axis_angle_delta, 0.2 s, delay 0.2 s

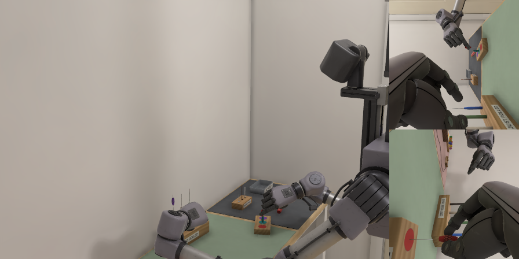R 540 -183 84, 79 13 -60, 4 97 26, 0, tips 15 34 125, 21 54 125, 5 43 67, -12 42 60, -27 39 54. L 625 162 142, 64 -54 -55, 48 83 -27, 9, tips 15 -29 124, 22 -63 126, 5 -44 74, -11 -40 66, -27 -37 59. Base. Camera -328 1512 882, 55 -80 -24, -82 -57 -2

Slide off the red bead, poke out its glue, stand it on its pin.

right position: 0.1 0.0 -0.3; rotation: -0.71 0.71 -0.03 0.1; gripper: 0.0; thumb: 0.1 0.6 -0.2; index: 0.0 -0.4 -0.2; middle: 0.0 0.0 0.0; ring: 0.0 0.0 0.0; little: 0.0 0.0 0.0
left position: 0.1 0.1 0.0; gripper: 0.9; thumb: 0.0 0.0 0.0; index: 0.0 0.0 -0.1; middle: 0.0 0.0 0.0; ring: 0.0 0.0 -0.1; little: 0.0 0.0 0.0
base: 0.0 0.0 0.0
